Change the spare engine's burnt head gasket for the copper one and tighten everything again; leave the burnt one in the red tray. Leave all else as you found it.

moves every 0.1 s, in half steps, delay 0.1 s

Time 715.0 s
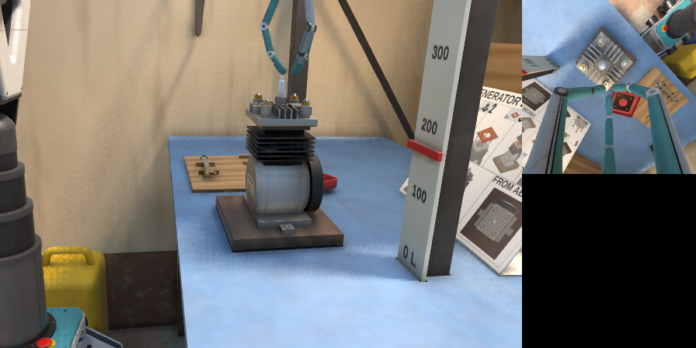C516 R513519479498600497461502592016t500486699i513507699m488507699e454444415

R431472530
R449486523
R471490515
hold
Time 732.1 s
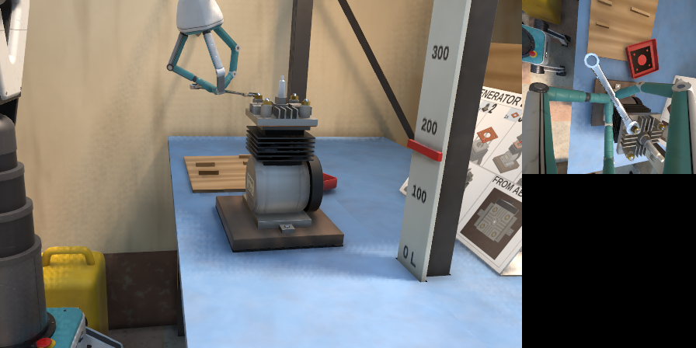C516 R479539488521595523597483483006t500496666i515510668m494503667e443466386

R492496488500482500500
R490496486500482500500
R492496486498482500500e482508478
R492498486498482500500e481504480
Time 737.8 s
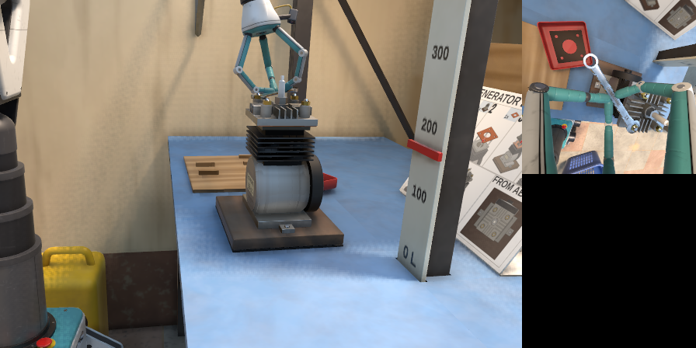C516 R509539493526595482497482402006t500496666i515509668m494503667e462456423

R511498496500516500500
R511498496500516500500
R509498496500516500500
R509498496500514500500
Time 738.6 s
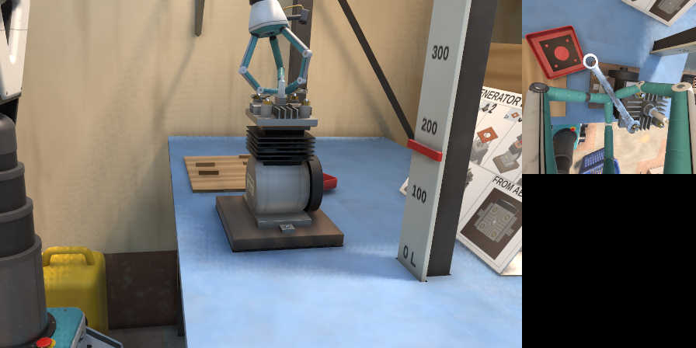C516 R511539491523595479482483403006t500496666i515509668m494503667e462457425

R498498502500498500500
R495498503500494500500
R493498505500490500500
R491496506500486500500
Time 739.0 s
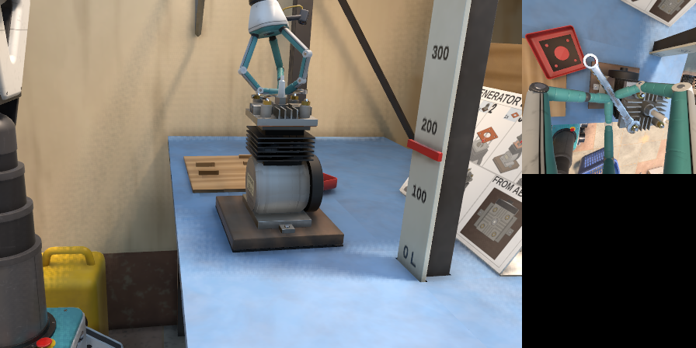C516 R511539491523595479483482403006t500496666i515509668m494503667e462457425

R491496506500488500500
R493496507
R496498509
R498498510
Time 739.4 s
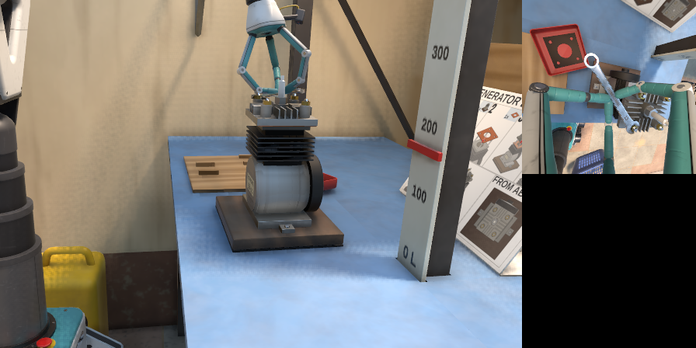C516 R511539492524595480489483402006t500496666i515509668m494503667e462457424

R500498512
R500496512
R500496512
R502494513
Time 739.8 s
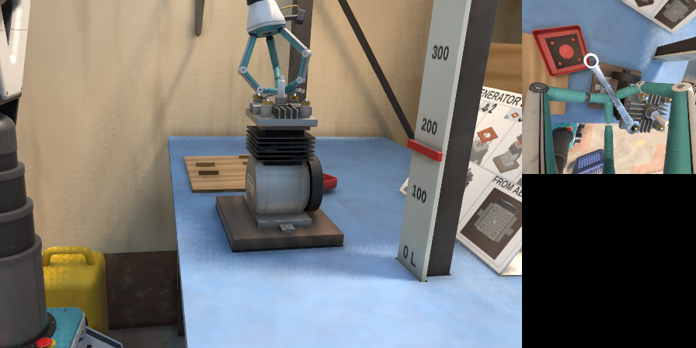C516 R511539493524595480489482402006t500496666i515509668m494503667e463457425

R501494514
R501492514
R501494514
hold
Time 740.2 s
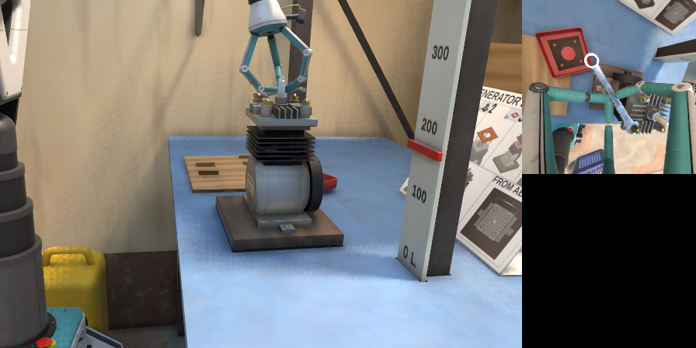C516 R512539495524595480489482402006t500496666i515510668m494503667e463457427

hold
hold
hold
R491494504500492500500
R484490509500482500500
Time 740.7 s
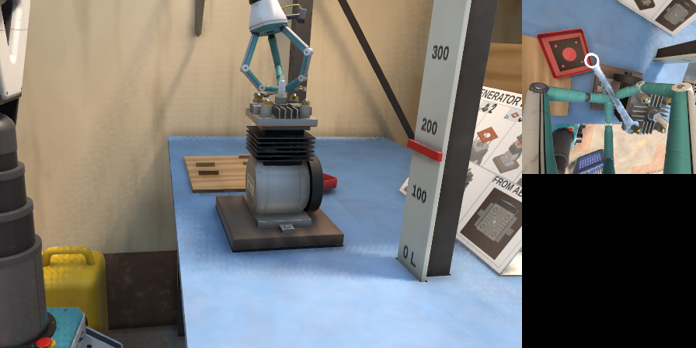C516 R512538496524595480489482402006t500496666i515510668m494503667e463457428

R471488513500470502500
R461488515500460502500
R452490516500450502500e488490467
R445494512500442502500
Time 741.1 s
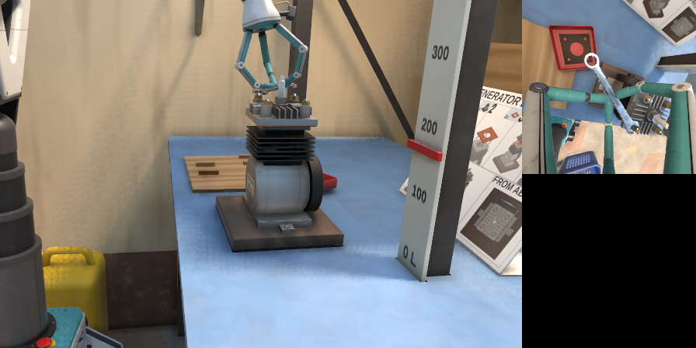C516 R508537498527595485506482402006t500496666i515510668m494503667e462456426

R440496507500436500500
R438498503500436500500
R443498498500440500500
R448500496500446502500
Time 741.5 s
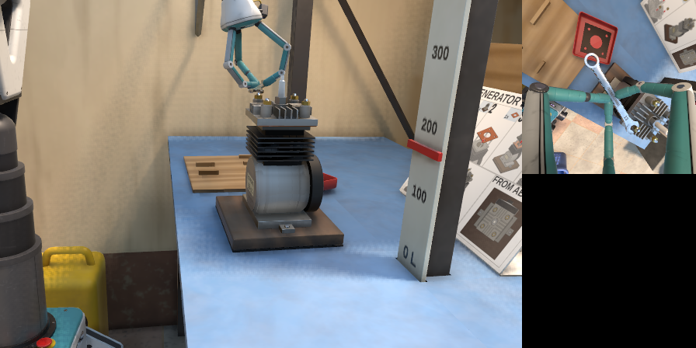C516 R499537500530595495540482410006t500496666i515510668m494503667e460455419

R458502496500456502500
R466502496500466502500
R480502496500480500500
R488500500
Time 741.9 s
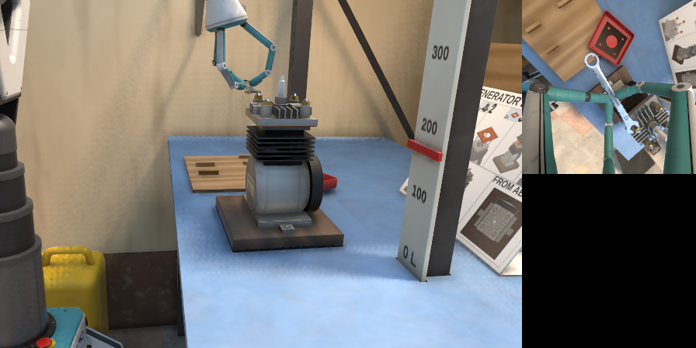C516 R493538499530595502560482422006t500496666i515510668m494503667e458456412

R496498501500496500500
hold
hold
hold
hold
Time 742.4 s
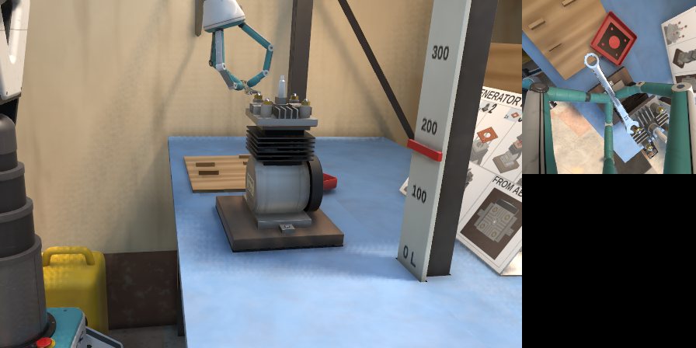C516 R492538499530595503563483424006t500496666i515510668m494503667e457457410

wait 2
R498500502498500500500
R500502500
R502504498496502499500
R503502496
R501500496
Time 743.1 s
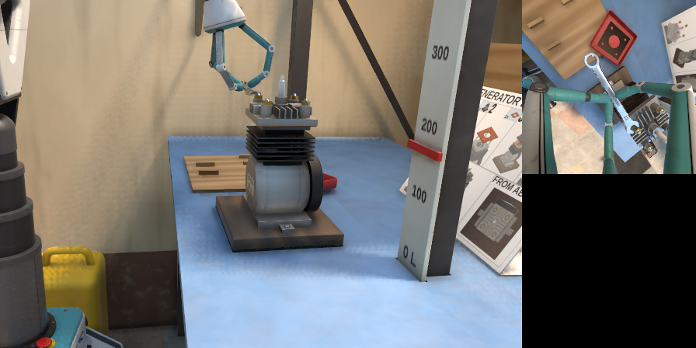C516 R492538499530595502562482424006t500496666i515510668m494503667e457457411

R499500496
R497498495
R494498497
R492498497500496500500
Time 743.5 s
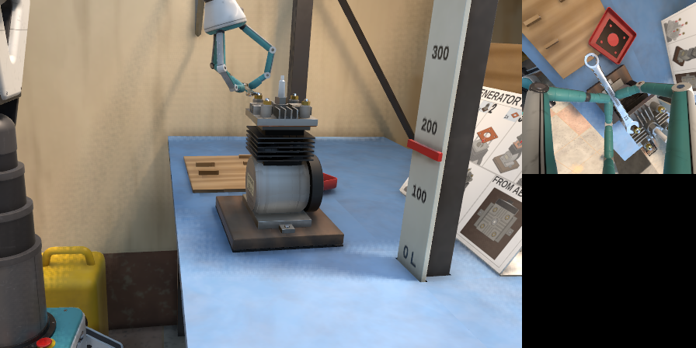C516 R493539498530595501562481424006t500496666i515509668m494502667e457457410

R489498496500490500500
R487498494500486500500
R485498493500484500500
R485498493500482500500
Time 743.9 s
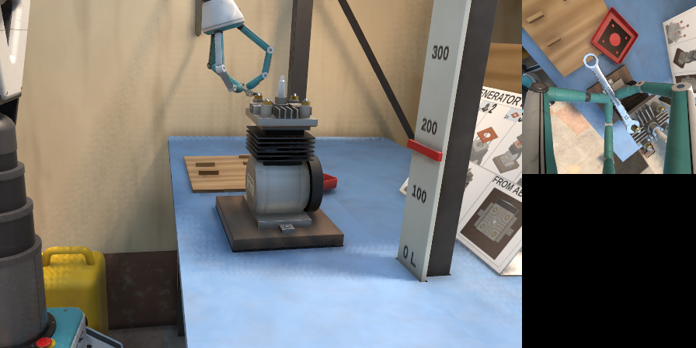C516 R491539497530595502565481426006t500496666i515509668m494502667e456458409

R485498491500482500500
R485498491500480500500
R485496491500480500500
R488498490500482500500
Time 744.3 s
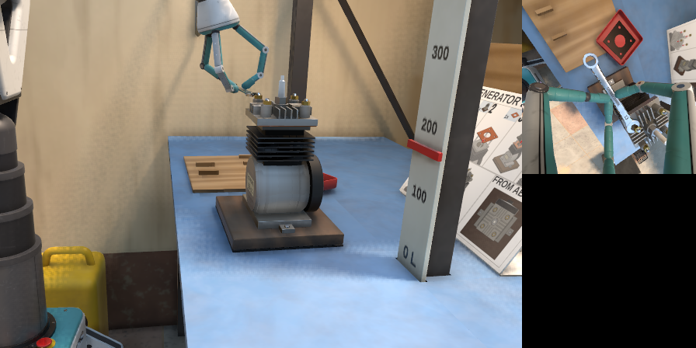C516 R489539496530595506572481433006t500496666i515509668m494502667e455458405

R490498490500484500500
R493498493500488500500
R495498495500492500500
R499498496500494500500
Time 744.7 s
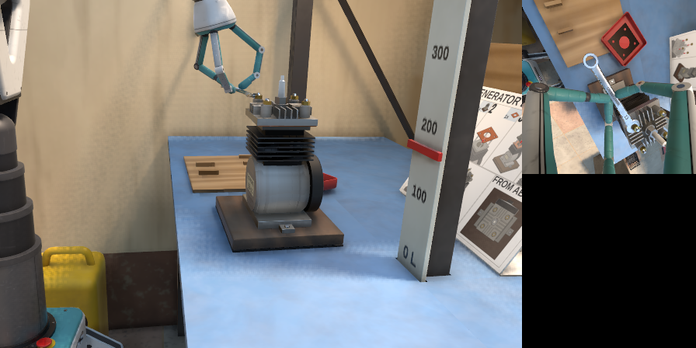C516 R488539495529595508578481440006t500496666i515509669m494503667e453460402

R503498496
R505498495
R505498495e495498495
hold
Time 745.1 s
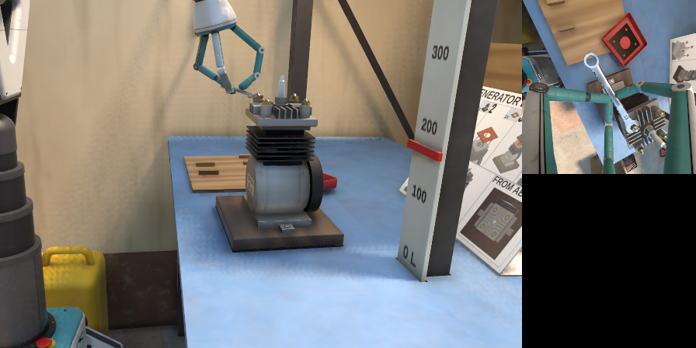C516 R488539494529595509580481443006t500496666i515509668m494502667e453460400

R503498496
R500498500
hold
hold
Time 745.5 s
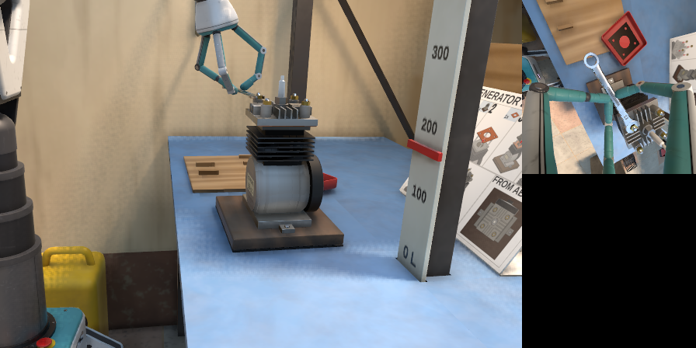C516 R489539493529595509580481443006t500496666i515509668m494502667e452460400

hold
R500496502500504500500
R503496505500508500500
R507496507500512500500
R509498508498516500500
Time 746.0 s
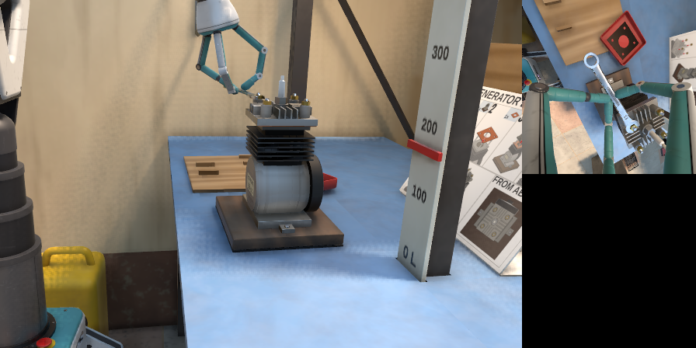C516 R490539493529595508578482440006t500496666i515509668m494502667e453459401

R509498508498516500500
R509498508500516500500
R511498508500516500500
R511498508500516500500
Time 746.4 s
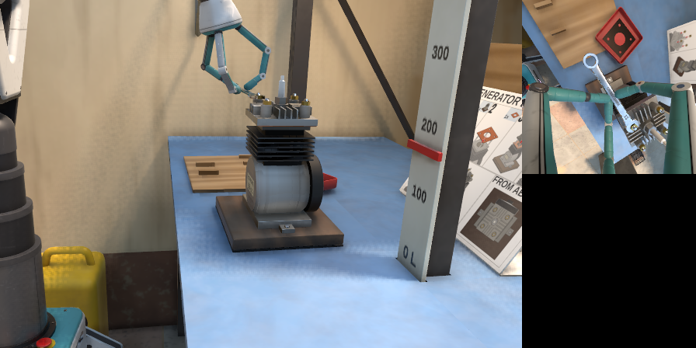C516 R491539494530595506573481434006t500496666i515509668m494502667e454459403

R513498508500516500500
R513498508500516500500
R513498506500518500500
R513498506498518500500
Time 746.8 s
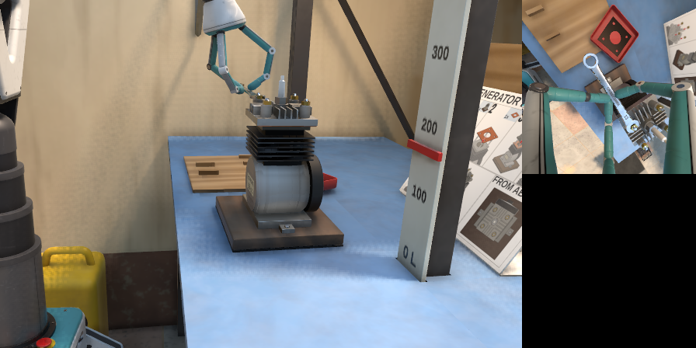C516 R493539494530595503567482428006t500496666i515509668m494502667e455458406

R513498506498518500500
R511498506500516500500
R511496506500516500500
R513496505500516500500
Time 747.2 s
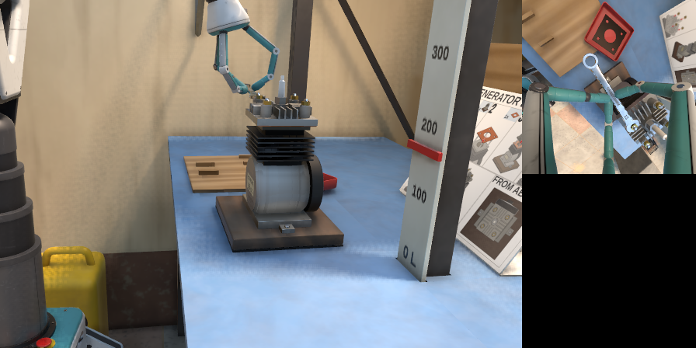C516 R495539495530595500560481422006t500496666i515509668m494502667e456458409

R513498505500516500500
R513498505500516500500
R513498505500516500500
R513498505500518500500
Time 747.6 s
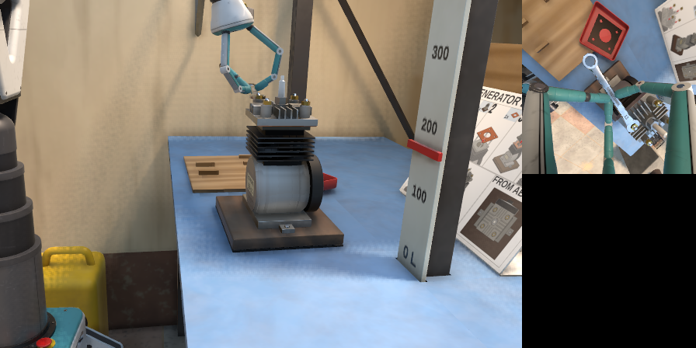C516 R496539495530595498553482417006t500496666i515509668m494502667e457457411

R515498505500518500500
R514498503500518500500
R516498503498516500500
R514498503498516500500
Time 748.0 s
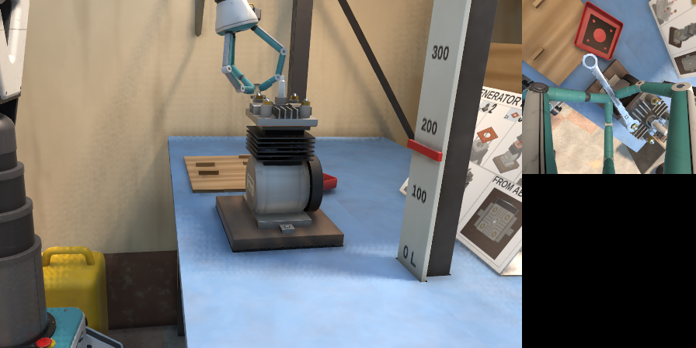C516 R498539495530595495544482412006t500496666i515509668m494502667e458457413

R514498503500516500500
R516496503500516500500
R516496501500516500500
R516498501500518500500e502496509
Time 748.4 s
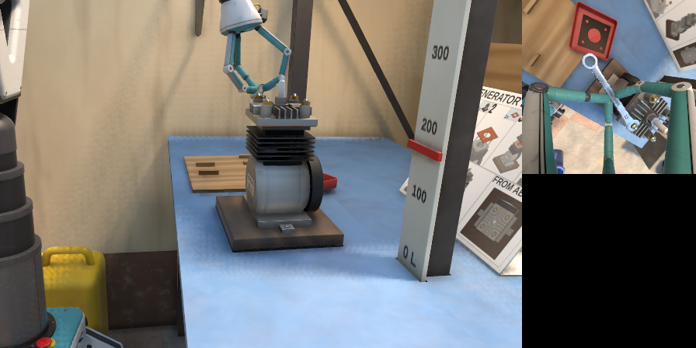C516 R500539495529595492537481409006t500496666i515509668m494502667e459457415

R514498501500518500500
R514498501500518500500
R514498499500516500500
R516498499500516500500
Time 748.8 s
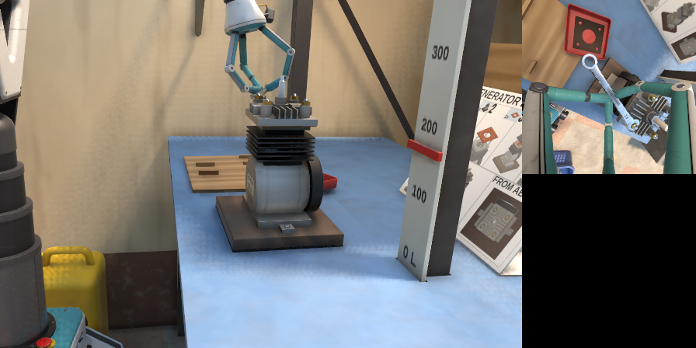C516 R502539495528595490528481406006t500496666i515509668m494502667e460456417

R516498499500516500500
R516498499500518500500
R516498499500518500500
R517496497500518500500
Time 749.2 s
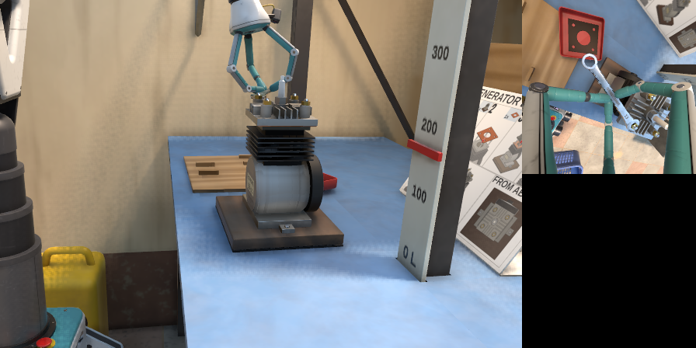C516 R504539495527595487520481404006t500496666i515509668m494502667e461456419

R515498497500516500500
R515498497498516500500
R515498497498518500500
R517498495500518500500
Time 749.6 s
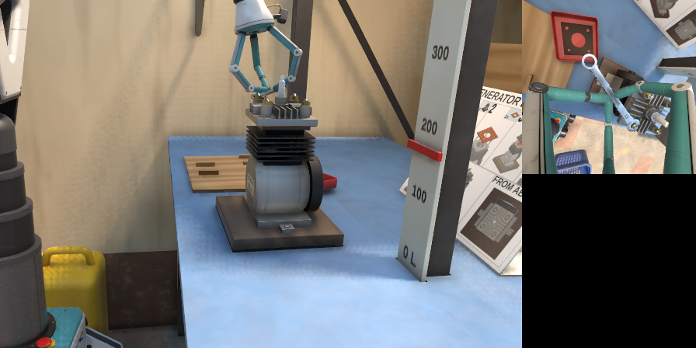C516 R505539494526595484511481402006t500496666i515509668m494502667e461456421

R517498495500518500500
R518498493500516500500
R513498494500514500500
hold
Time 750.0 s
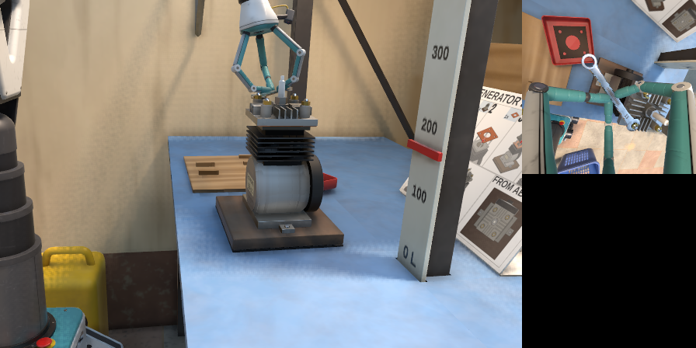C516 R507539493525595482502481402006t500496666i515509668m494502667e462456423

hold
hold
hold
R502498498500496500500
R498498500500490500500
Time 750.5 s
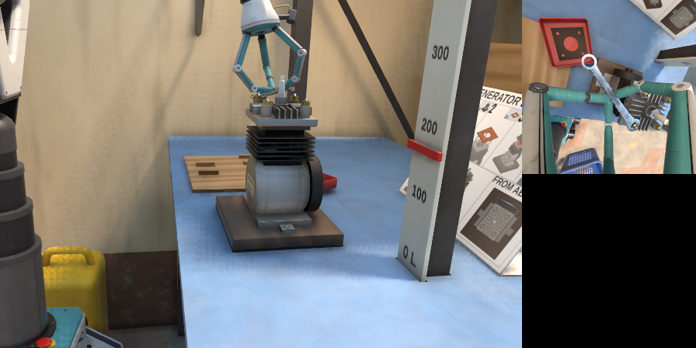C516 R508539493524595482500481402006t500496666i515509668m494502667e462456423

R492496501500484500500
R487496502500480500500
R487496504500482500500
R491498504
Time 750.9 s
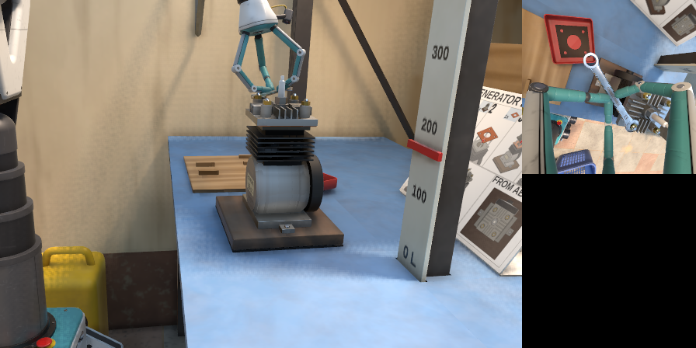C516 R507539494526595484508481402006t500496666i515509668m494502667e461456422

R495498507
R496498511
R497496514
R497496514
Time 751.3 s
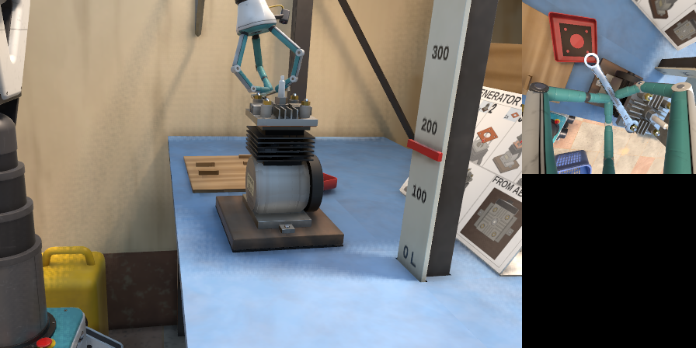C516 R506539494526595485512481403006t500496666i515509669m494503667e461457421

R497494514
R499496514
R499494514
R499494516
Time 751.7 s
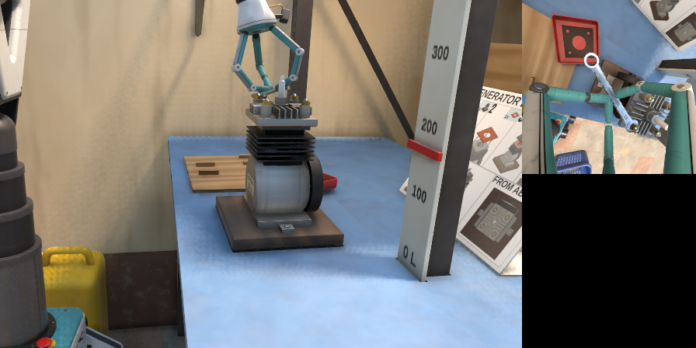C516 R506539496526595485512481403006t500496666i515509669m494503667e462456423

R497494514
hold
hold
hold
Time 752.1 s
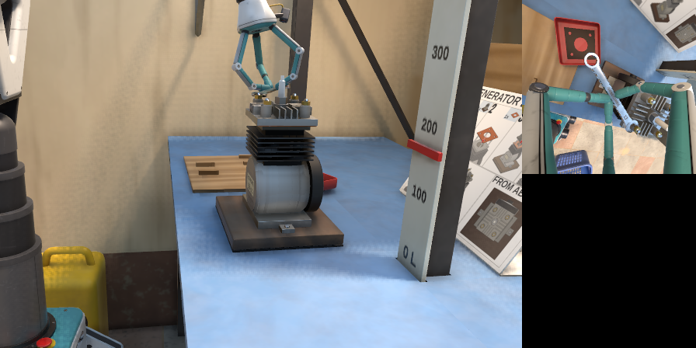C516 R506538498526595485512481403006t500496666i515509669m494503667e462456425

R498484502
R498468502
R498438502
R502414498500504500500e486460499
R525402486500518502500
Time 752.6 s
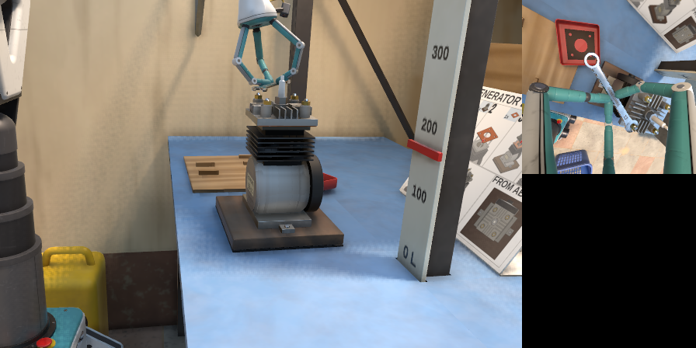C516 R507534498527595485512481403006t500496666i515509669m494503667e462455425

R552408469500534502500
R585438449498548502500
R606466434498554500500
R620486424498556500500
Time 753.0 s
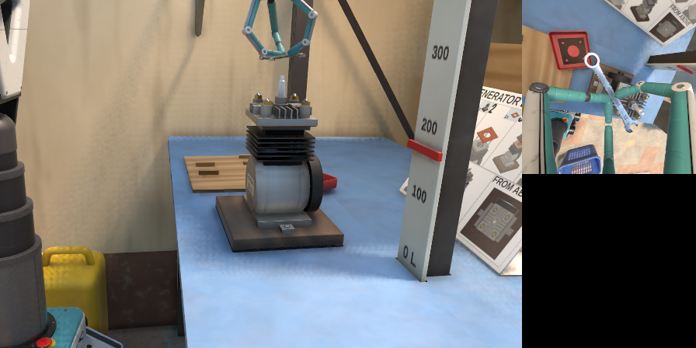C516 R513520494523595481497481402006t500496666i515509669m494503667e460449426

R622496423498556500500
R615516426498556500500
R604536434498556498500
R571564454498550498500
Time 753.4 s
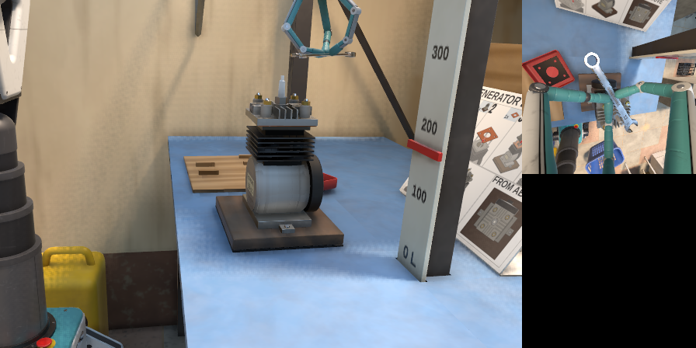C516 R533519481514596474467480408006t500496666i515509669m494503667e463452432

R539580475498540498500
R514576492498524498500
R502560498498512498500
R498542502
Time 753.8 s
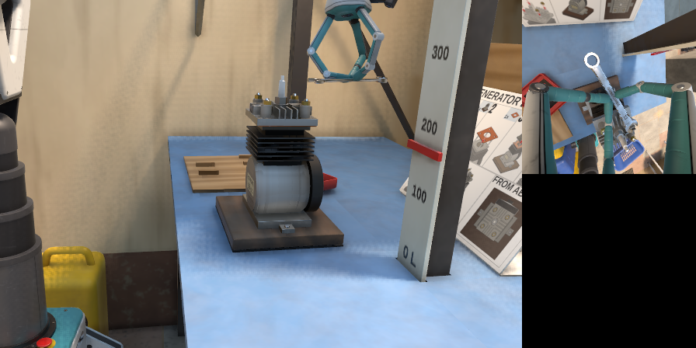C516 R542532474507595471445480419006t500496666i515509669m494503667e466461439

R498530502
R498518502
hold
hold
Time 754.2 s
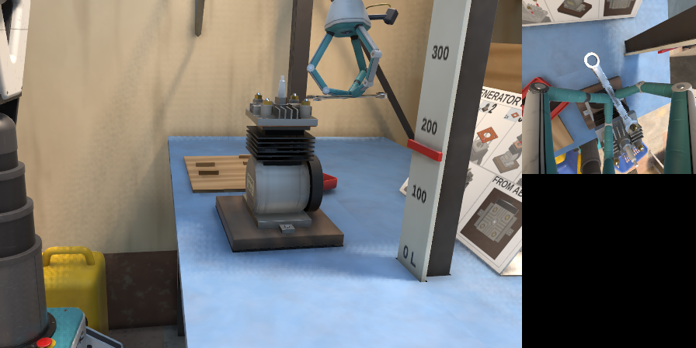C516 R542537474508595471444480420006t500496666i515509669m494503667e467463439

hold
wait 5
R494498501
R492500497498498502500
R491500494495498503500
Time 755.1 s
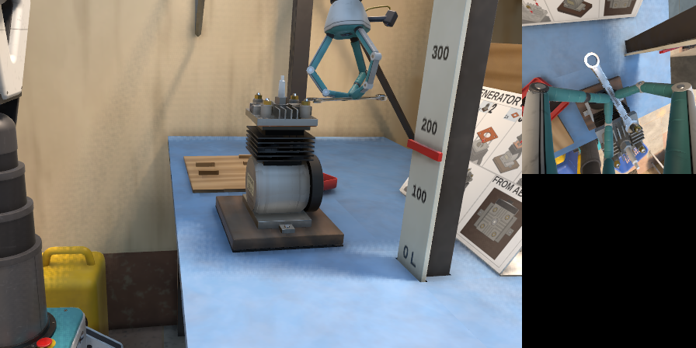C516 R542538474508595471444480420006t500496666i515509669m494503667e467463438

R491500494
R492500497
R492500499
R492498501
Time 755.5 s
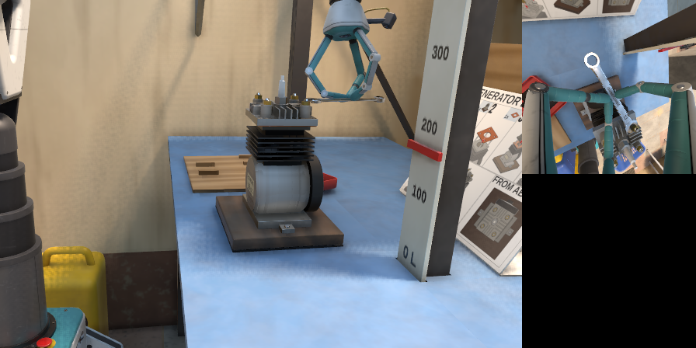C516 R541538473507595469445478420006t500496666i515509669m494503667e467463438

R491498502
R491496504500498500500
R488496508500492500500
R486496512500486500500
